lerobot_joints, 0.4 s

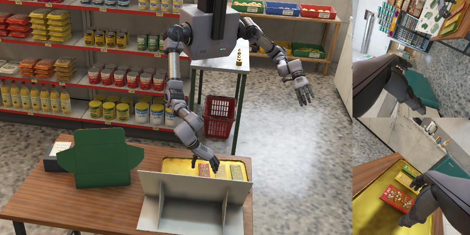R joints 35 12 68 45 -90 -66, 597 -275 50, 0 0 -100, 41 91 0, 84, tips 15 -3 124, 25 96 125, 5 96 125, -15 96 121, -38 94 107. L joints -19 54 133 26 -35 -5, 480 345 223, 61 14 -78, -65 66 -38, 96, tips 15 12 123, 26 -105 124, 5 -106 125, -16 -106 122, -40 -102 103. Torso joints 451. Base. Camera 1805 -947 1137, -79 34 -52, 37 93 4
{"right_j1.pos": 35.2, "right_j2.pos": 12.0, "right_j3.pos": 68.0, "right_j4.pos": 44.7, "right_j5.pos": -89.8, "right_j6.pos": -66.2, "right_grip.pos": 87, "right_thumb_x.pos": 14.6, "right_thumb_y.pos": -2.9, "right_thumb_z.pos": 124.0, "right_index_x.pos": 25.0, "right_index_y.pos": 95.8, "right_index_z.pos": 125.3, "right_middle_x.pos": 5.0, "right_middle_y.pos": 96.3, "right_middle_z.pos": 125.2, "right_ring_x.pos": -15.2, "right_ring_y.pos": 96.4, "right_ring_z.pos": 121.5, "right_little_x.pos": -38.1, "right_little_y.pos": 94.4, "right_little_z.pos": 107.0, "left_j1.pos": -18.5, "left_j2.pos": 53.8, "left_j3.pos": 132.8, "left_j4.pos": 25.7, "left_j5.pos": -35.2, "left_j6.pos": -5.1, "left_grip.pos": 100, "left_thumb_x.pos": 15.0, "left_thumb_y.pos": 12.0, "left_thumb_z.pos": 123.1, "left_index_x.pos": 25.9, "left_index_y.pos": -105.4, "left_index_z.pos": 124.4, "left_middle_x.pos": 5.0, "left_middle_y.pos": -106.2, "left_middle_z.pos": 125.3, "left_ring_x.pos": -16.1, "left_ring_y.pos": -106.3, "left_ring_z.pos": 121.7, "left_little_x.pos": -39.7, "left_little_y.pos": -102.0, "left_little_z.pos": 103.2, "t1.pos": 450.7, "forward.pos": 0.0, "left.pos": 0.0, "turn_left.pos": 0.0}

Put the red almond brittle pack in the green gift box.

{"right_j1.pos": 36.0, "right_j2.pos": 11.7, "right_j3.pos": 63.1, "right_j4.pos": 44.7, "right_j5.pos": -87.5, "right_j6.pos": -70.1, "right_grip.pos": 59, "right_thumb_x.pos": 14.6, "right_thumb_y.pos": 12.8, "right_thumb_z.pos": 124.0, "right_index_x.pos": 23.6, "right_index_y.pos": 81.5, "right_index_z.pos": 125.3, "right_middle_x.pos": 5.0, "right_middle_y.pos": 82.1, "right_middle_z.pos": 125.2, "right_ring_x.pos": -13.8, "right_ring_y.pos": 82.1, "right_ring_z.pos": 121.5, "right_little_x.pos": -35.3, "right_little_y.pos": 82.2, "right_little_z.pos": 109.3, "left_j1.pos": -18.5, "left_j2.pos": 53.8, "left_j3.pos": 132.8, "left_j4.pos": 25.7, "left_j5.pos": -35.2, "left_j6.pos": -5.1, "left_grip.pos": 100, "left_thumb_x.pos": 15.0, "left_thumb_y.pos": 11.9, "left_thumb_z.pos": 123.1, "left_index_x.pos": 25.9, "left_index_y.pos": -105.4, "left_index_z.pos": 124.4, "left_middle_x.pos": 5.0, "left_middle_y.pos": -106.2, "left_middle_z.pos": 125.3, "left_ring_x.pos": -16.1, "left_ring_y.pos": -106.3, "left_ring_z.pos": 121.7, "left_little_x.pos": -39.7, "left_little_y.pos": -102.0, "left_little_z.pos": 103.2, "t1.pos": 450.7, "forward.pos": 0.1, "left.pos": 0.0, "turn_left.pos": 0.0}
